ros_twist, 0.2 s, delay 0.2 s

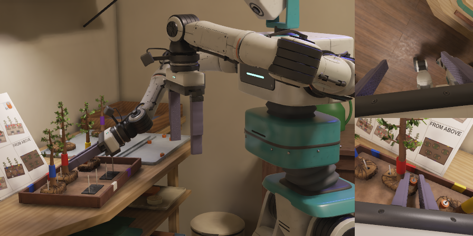R 597 -370 54, 85 -18 -50, -21 -98 0, 20. L 408 165 232, 0 0 -100, 0 -100 0, 128. Base. Camera 853 1406 559, -32 -93 -20, -94 33 -2

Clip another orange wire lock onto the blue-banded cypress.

right_twist: {linear: {x: -0.148, y: -0.012, z: 0.077}, angular: {x: 0.03, y: -0.03, z: -0.08}}
right_gripper: {position: 0.025}
left_twist: {linear: {x: 0.000, y: 0.000, z: 0.000}, angular: {x: 0.00, y: 0.00, z: 0.00}}
left_gripper: {position: 0.128}
cmd_vel: {linear: {x: 0.000, y: 0.000}, angular: {z: 0.00}}
